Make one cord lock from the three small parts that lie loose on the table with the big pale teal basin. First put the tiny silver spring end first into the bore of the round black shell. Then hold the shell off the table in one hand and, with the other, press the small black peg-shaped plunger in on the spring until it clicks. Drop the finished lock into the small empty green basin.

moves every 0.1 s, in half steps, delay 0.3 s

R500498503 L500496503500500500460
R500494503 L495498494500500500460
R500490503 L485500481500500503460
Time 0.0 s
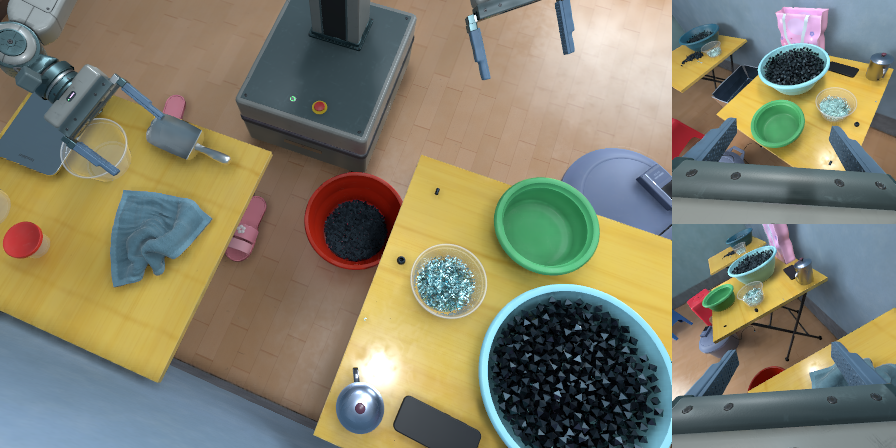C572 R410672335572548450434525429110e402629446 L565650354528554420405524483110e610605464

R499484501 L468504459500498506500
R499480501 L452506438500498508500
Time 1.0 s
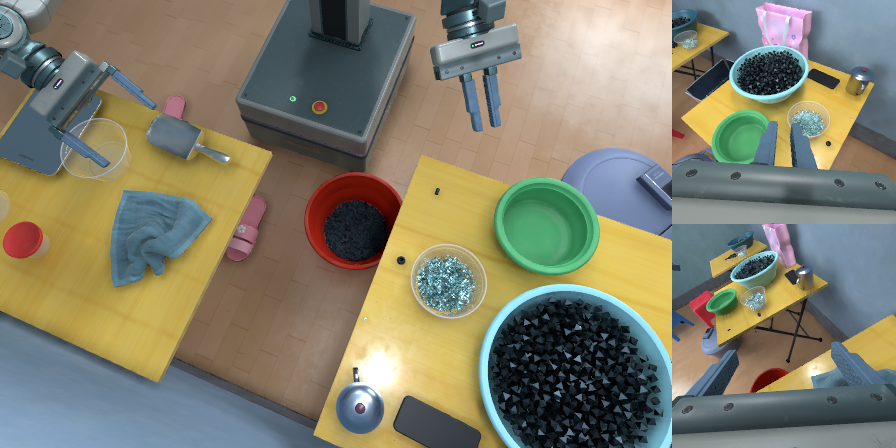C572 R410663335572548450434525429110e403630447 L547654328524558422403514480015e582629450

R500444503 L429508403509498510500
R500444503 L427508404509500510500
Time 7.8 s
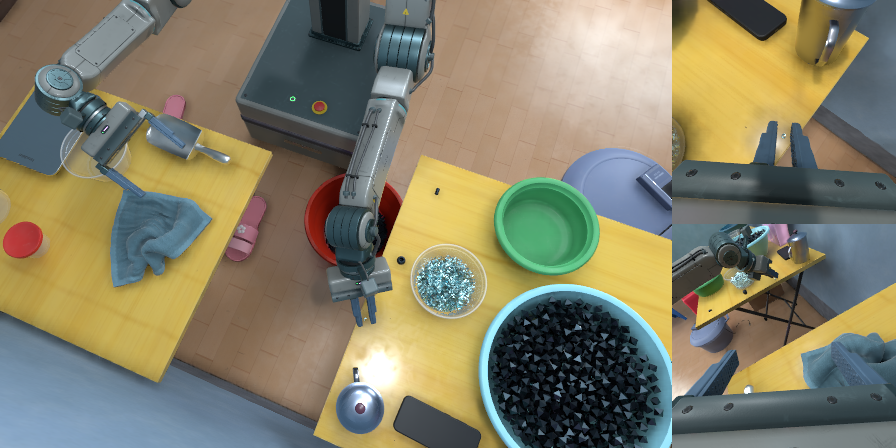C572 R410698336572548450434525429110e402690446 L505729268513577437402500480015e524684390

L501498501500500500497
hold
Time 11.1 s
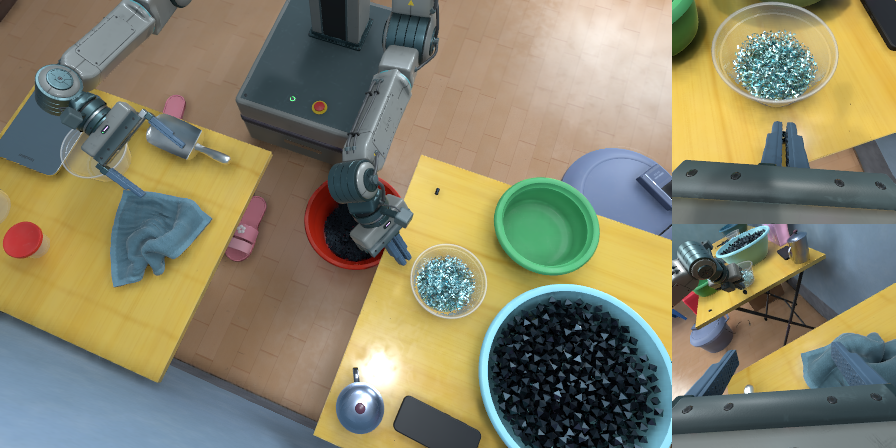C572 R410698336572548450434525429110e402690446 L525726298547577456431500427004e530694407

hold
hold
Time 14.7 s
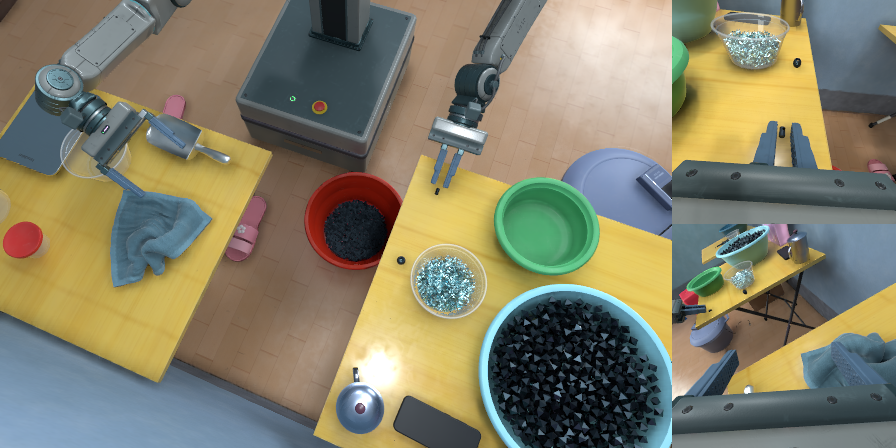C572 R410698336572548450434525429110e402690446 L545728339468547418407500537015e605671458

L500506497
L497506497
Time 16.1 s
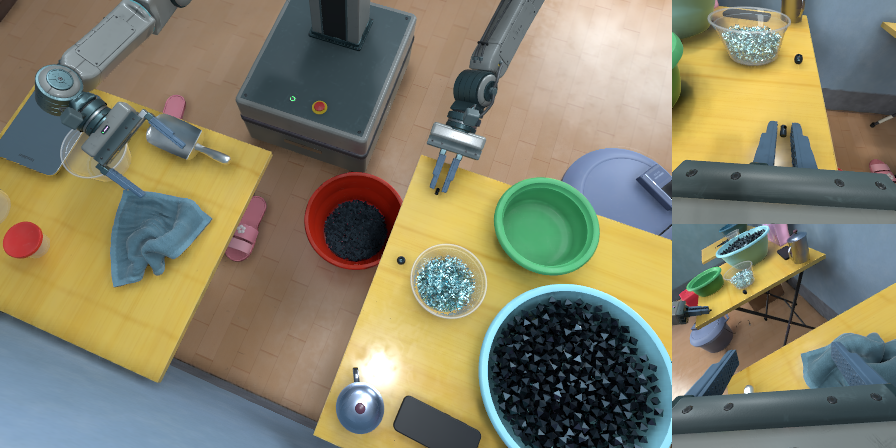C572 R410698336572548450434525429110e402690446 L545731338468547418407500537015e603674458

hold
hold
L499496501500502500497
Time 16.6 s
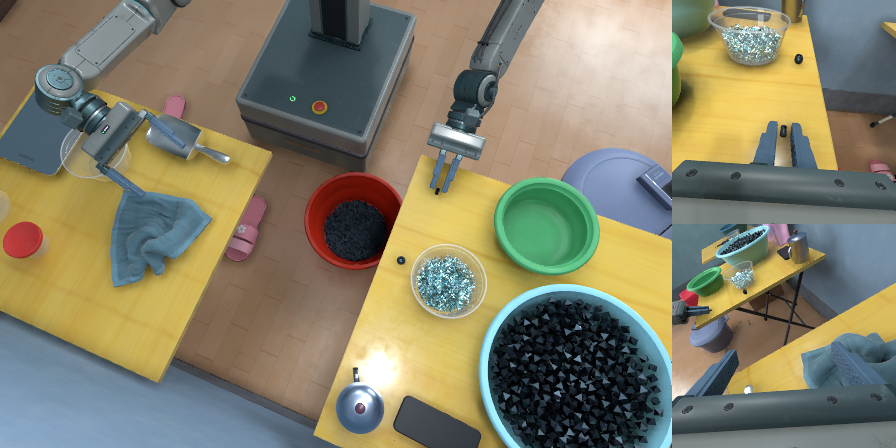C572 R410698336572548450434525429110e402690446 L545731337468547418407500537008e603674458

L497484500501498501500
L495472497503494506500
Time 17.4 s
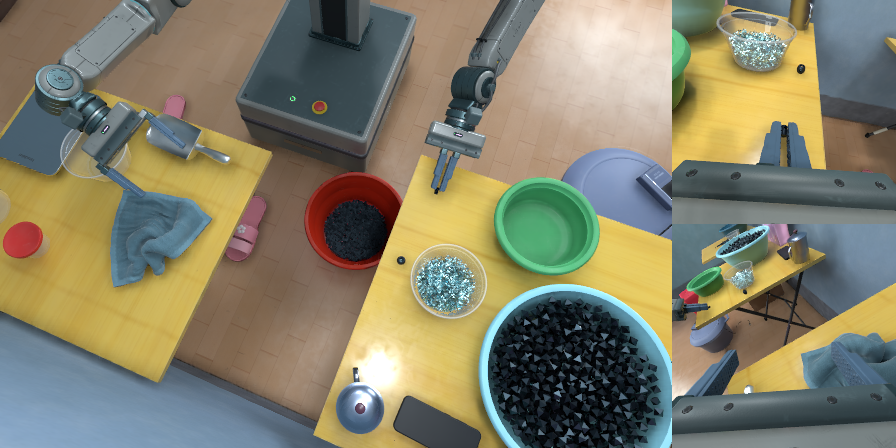C572 R410698336572548450434525429110e402690446 L544727336471547417404489527007e603674457

L482484474510444559500
L482486474510442559500
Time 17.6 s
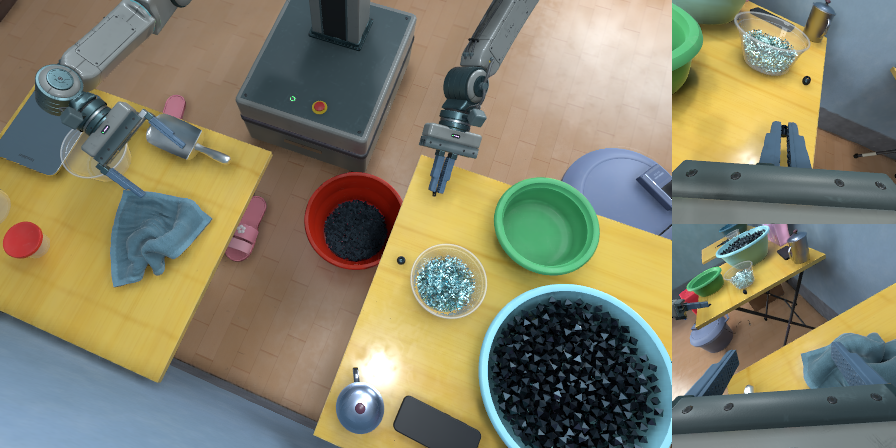C572 R410698336572548450434525429110e402690446 L542725334476546415405472512007e599678457

L481490476507442558500
L481492476507442558500
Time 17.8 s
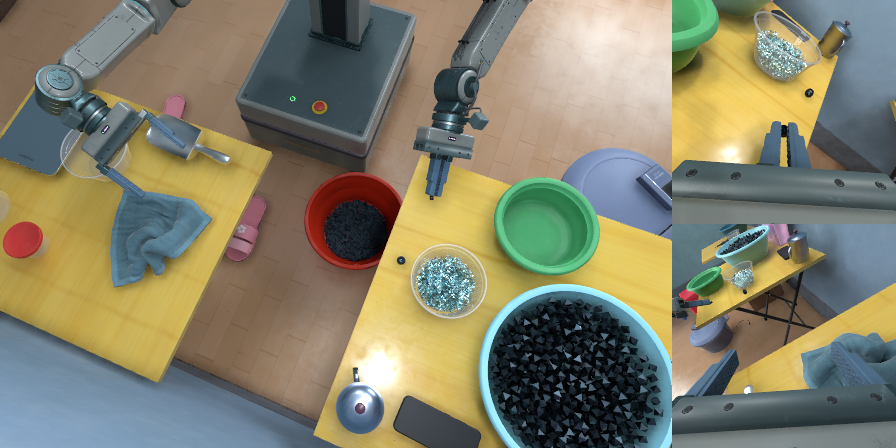C572 R410698336572548450434525429110e402690446 L540723331483546413411455494007e594682456

L481494476507442558500
L483494475507442558500
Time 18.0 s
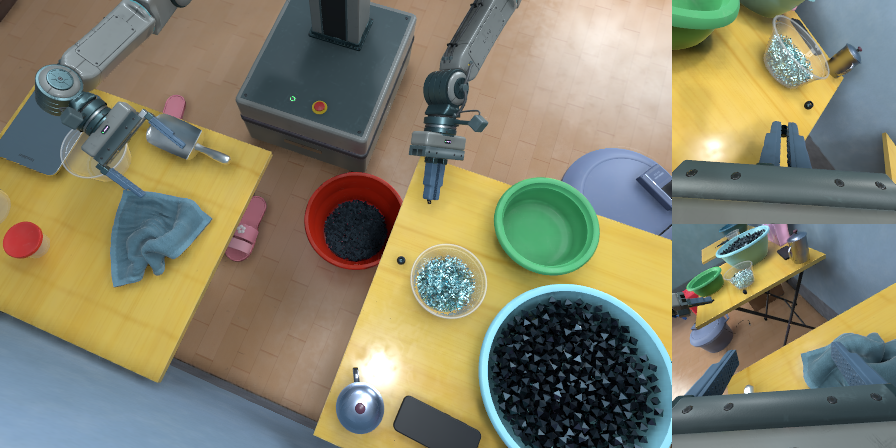C572 R410698336572548450434525429110e402690446 L539722328490546412423440478007e588686456

L483496475505442557500
L483496475505442557500
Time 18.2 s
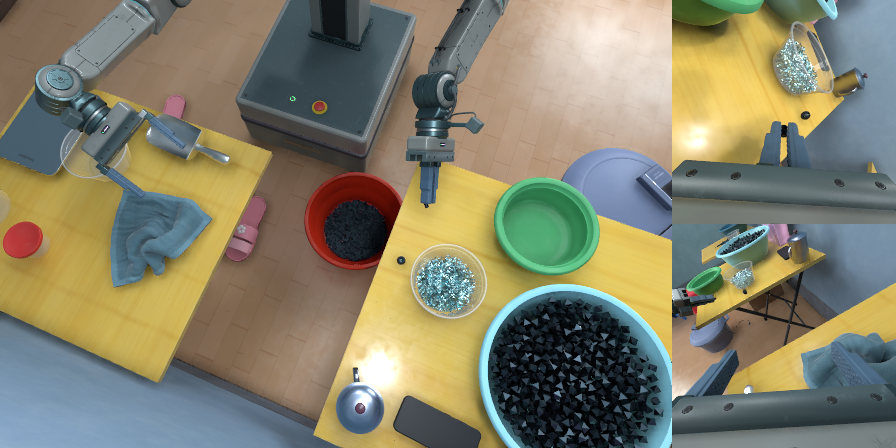C572 R410698336572548450434525429110e402690446 L537722326497547412440429464007e581691455

L481496476504440558500
L481496476503440557500
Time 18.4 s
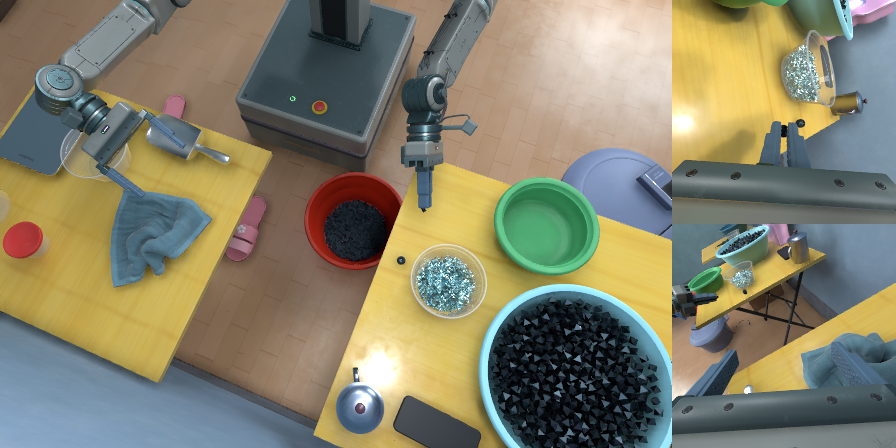C572 R410698336572548450434525429110e402690446 L536722324504549413461420453007e574694452

L481498476503440557500
L481498476504440555500
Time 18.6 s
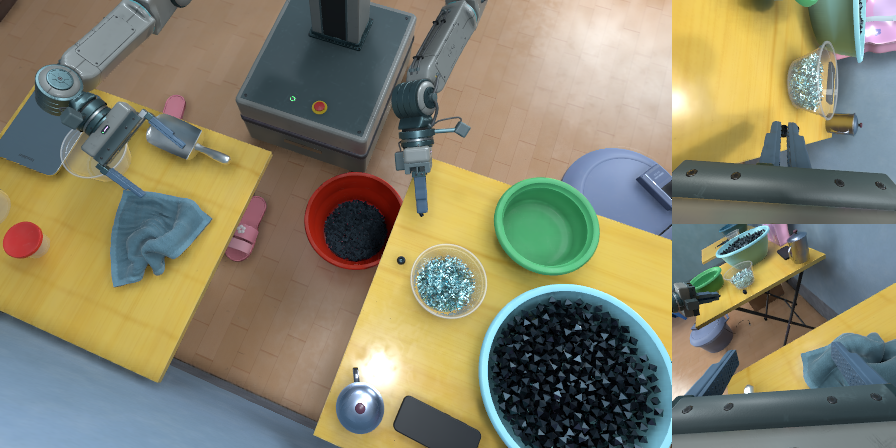C572 R410698336572548450434525429110e402690446 L534721321511552415485417447007e568697449

L484500477504440555500
L481498476503438554500
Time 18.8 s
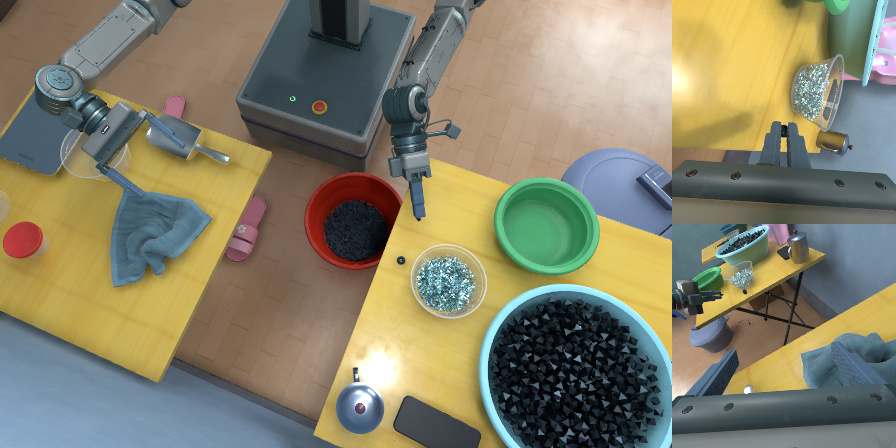C572 R410698336572548450434525429110e402690446 L532721319517555418510417446007e561699446

L483498475503438554500
L483498475501438552500
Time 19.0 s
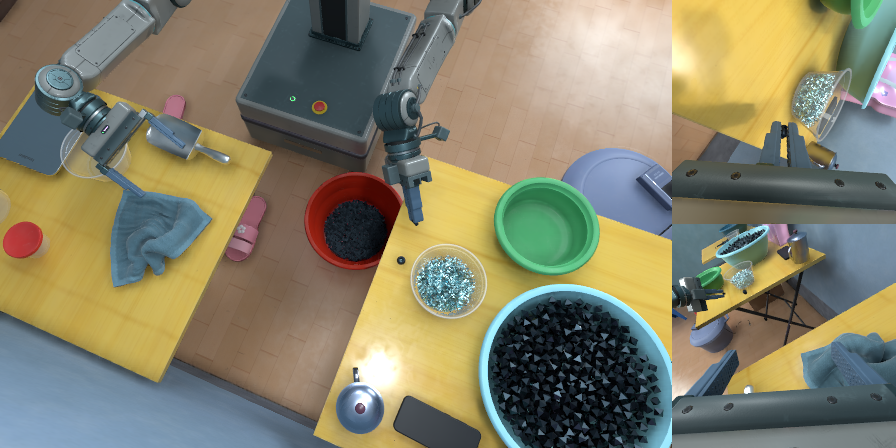C572 R410698336572548450434525429110e402690446 L531722317522559423534421449007e556700441

L484500474501438552500
L484500474501436552500
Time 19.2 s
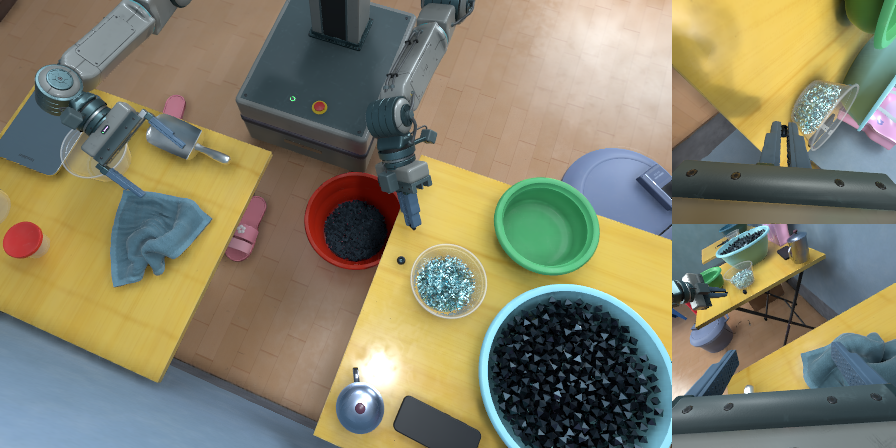C572 R410698336572548450434525429110e402690446 L529722315526564428556429457007e551701436

L484498474501436552500
L485498471501436552500
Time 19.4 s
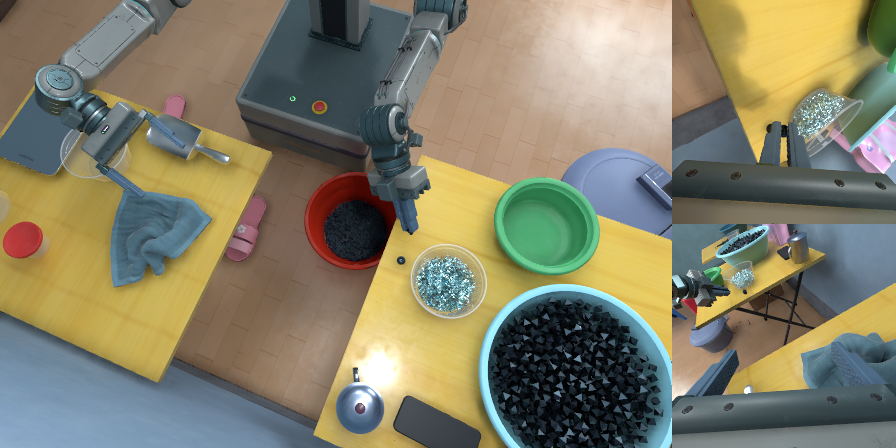C572 R410698336572548450434525429110e402690446 L528722312528569433574440469007e547700431

L488498468503436551500
L490500468503436548500
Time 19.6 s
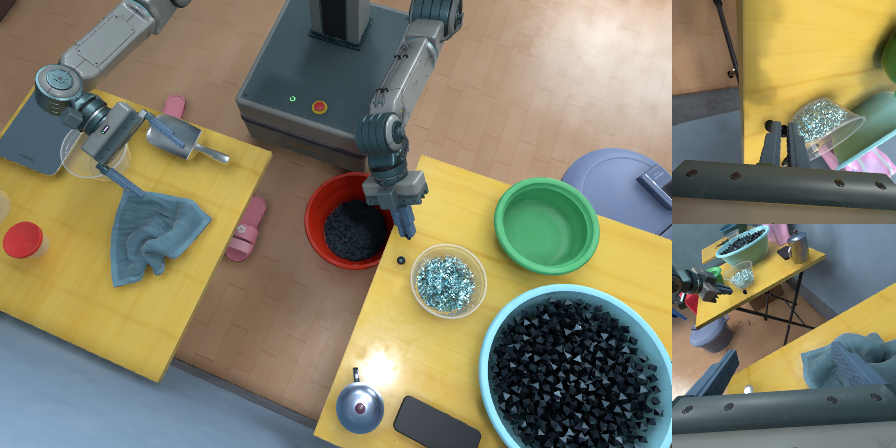C572 R410698336572548450434525429110e402690446 L526722310529574439587453485007e544700425

L492502473502440544500
L493504480501450537500
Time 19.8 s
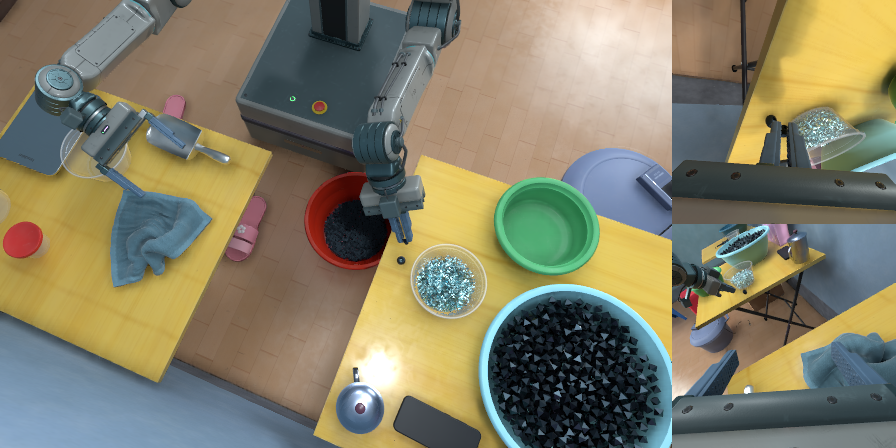C572 R410698336572548450434525429110e402690446 L525722307528579445595468503007e542698419

L495510486501466526500
L498516491501482513500
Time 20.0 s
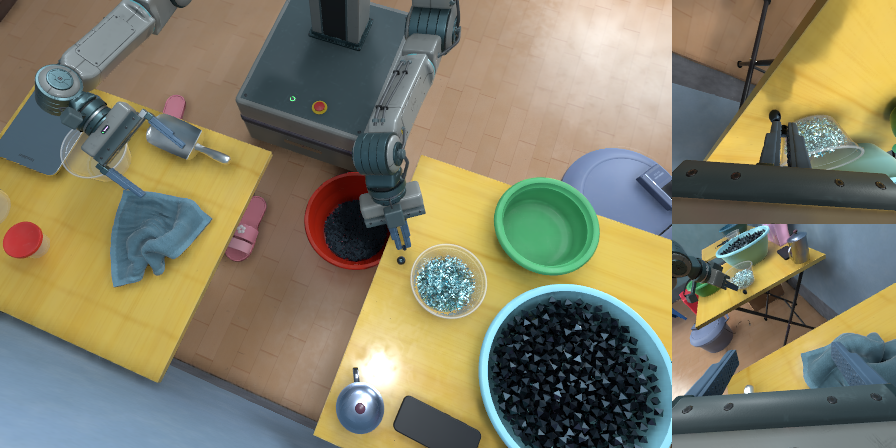C572 R410698336572548450434525429110e402690446 L524723304526584452596483522007e542696413

L499512496
L499506499
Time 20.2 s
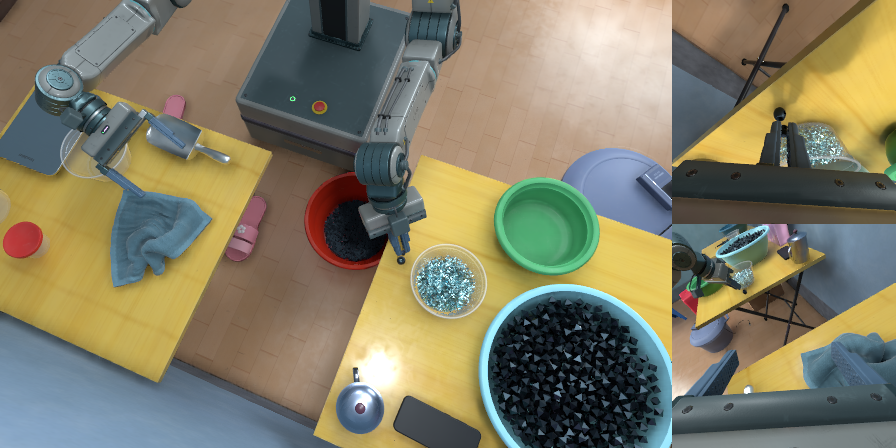C572 R410698336572548450434525429110e402690446 L523723302523587456592494538007e541695409

hold
hold
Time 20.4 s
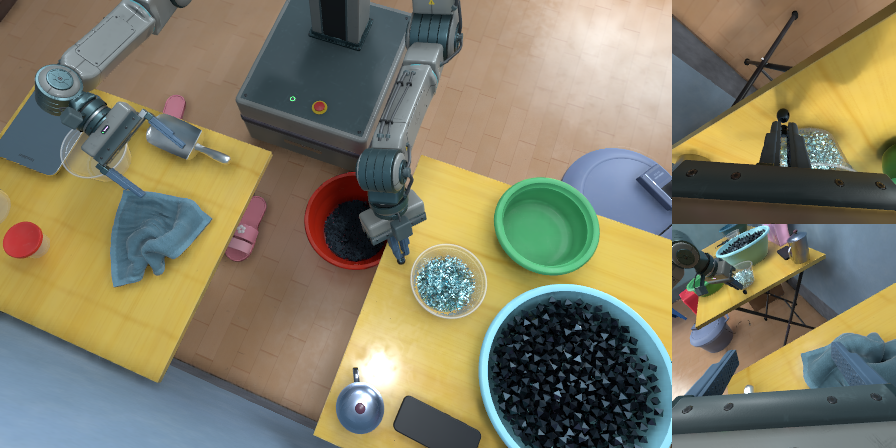C572 R410698336572548450434525429110e402690446 L523725301522588458590499545007e541694407

hold
hold
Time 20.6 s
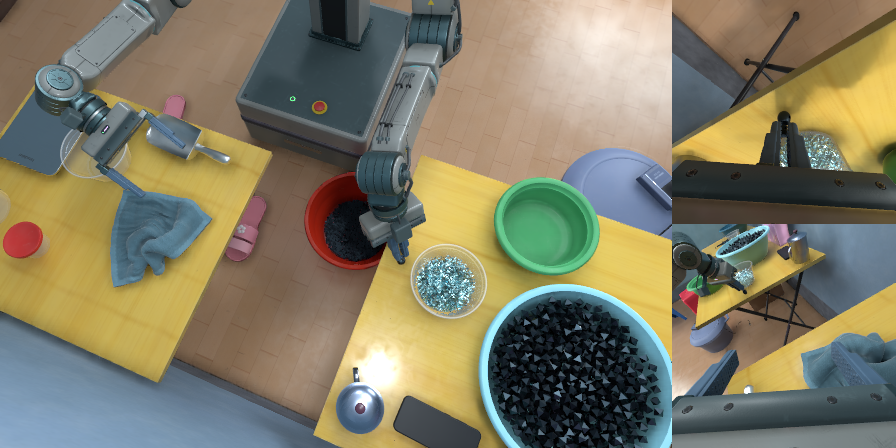C572 R410698336572548450434525429110e402690446 L523726300522588458589499545007e541694407

L499500501
L499504501
L500506500
L501504501
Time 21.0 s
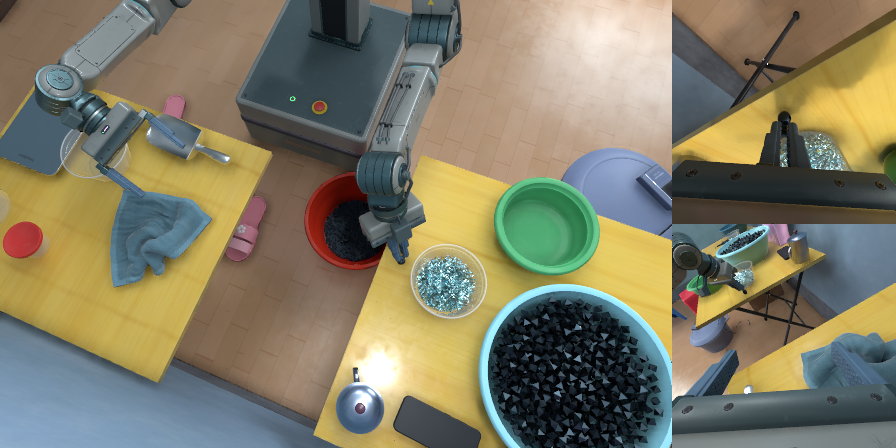C572 R410698336572548450434525429110e402690446 L523726300522588458589499545007e541694407

L501504501
L501506501
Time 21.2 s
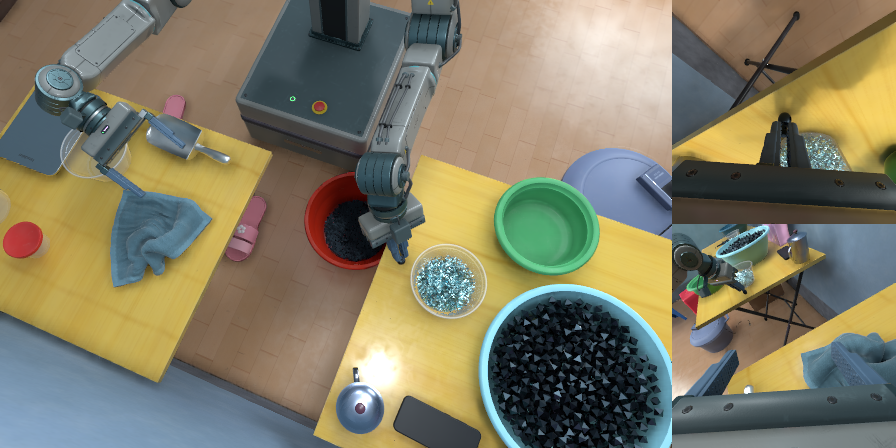C572 R410698336572548450434525429110e402690446 L523727300522588458589499545007e541694407

L501508501
hold
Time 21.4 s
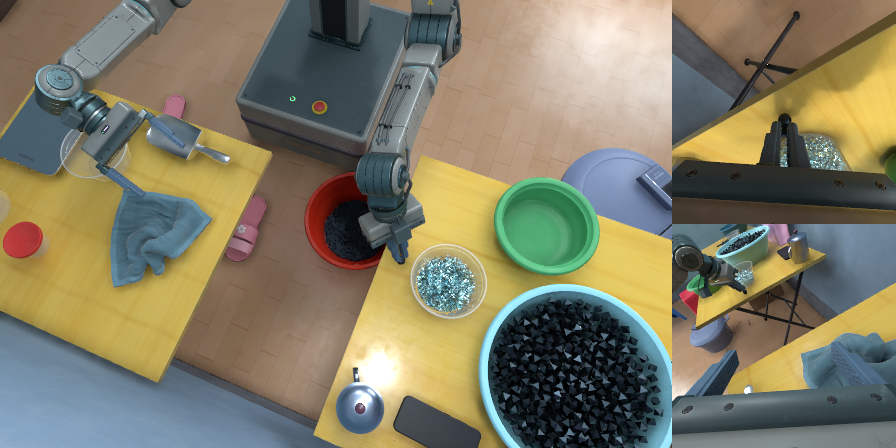C572 R410698336572548450434525429110e402690446 L523727300522588458589499545007e541694407

hold
hold
